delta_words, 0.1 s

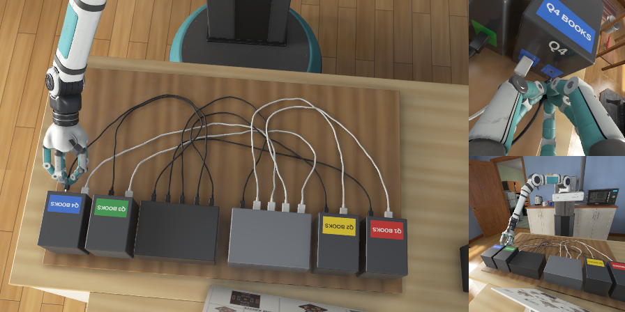R -410 1343 384, -10 65 -75, -90 26 34, 7, tips 0 -11 143, 8 -3 142, 5 7 142, -5 14 145, -11 -8 144. Base. Camera 1412, 0 95 31, 100 0 0

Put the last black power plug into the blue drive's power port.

R down 3 near 3 tipnear 2 ccw 1 tipleft 1 close 7t500508495i489504492m492489491r507483489l514509490 B500500500
